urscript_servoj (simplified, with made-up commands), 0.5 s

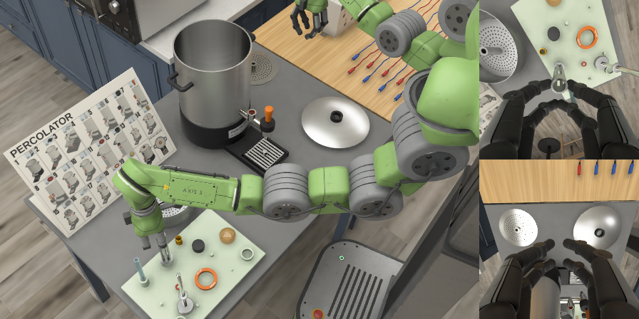R joints 23 -9 90 30 123 144 -64, 494 -369 270, 0 0 -100, -97 26 0, 12, tips 19 -14 146, 18 14 147, -18 14 147, -18 -14 146. L joints 23 19 45 35 43 -124 -24, 569 407 169, -1 0 -100, -71 70 1, 19, tips 19 17 146, 18 -18 146, -18 -6 146, -18 4 146. Torso joints 818. Base. Camera 137 813 1256, 26 -53 -81, -89 -45 1
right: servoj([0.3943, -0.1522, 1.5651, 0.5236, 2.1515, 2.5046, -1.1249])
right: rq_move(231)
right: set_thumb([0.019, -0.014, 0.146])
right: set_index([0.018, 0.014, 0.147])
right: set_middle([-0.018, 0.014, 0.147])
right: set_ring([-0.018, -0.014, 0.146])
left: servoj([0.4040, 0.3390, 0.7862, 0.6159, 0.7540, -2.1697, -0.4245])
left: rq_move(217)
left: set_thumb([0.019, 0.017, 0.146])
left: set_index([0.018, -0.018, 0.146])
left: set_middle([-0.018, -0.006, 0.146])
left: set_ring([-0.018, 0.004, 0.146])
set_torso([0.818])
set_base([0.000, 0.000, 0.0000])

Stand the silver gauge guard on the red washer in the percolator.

left: servoj([0.3758, 0.2809, 0.9862, 0.5760, 0.8617, -2.3362, -0.2453])
left: rq_move(247)
left: set_thumb([0.019, 0.001, 0.139])
left: set_index([0.018, 0.008, 0.135])
left: set_middle([-0.018, 0.016, 0.133])
left: set_ring([-0.018, -0.019, 0.133])
set_base([0.000, 0.000, -0.0001])
